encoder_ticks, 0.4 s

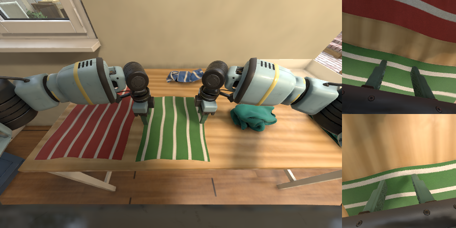R joints 117 32 -91 95 86 -87 -27, 539 -139 841, 1 1 -100, -100 0 -1, 50. L joints 119 28 -93 94 88 -86 -24, 532 112 840, 0 0 -100, 100 -1 0, 49. Torso joints 353. Base. Head 0 50. Camera 210 0 1249, 64 0 -77, 0 -100 0
3383,2406,1013,3124,3032,1060,1745,50,3402,2365,984,3119,3049,1075,1770,49,353,0,0,2048,2049,2618

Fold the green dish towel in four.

3376,2409,1010,3124,3026,1066,1743,50,3395,2363,982,3116,3043,1080,1771,49,353,0,0,2048,2050,2618
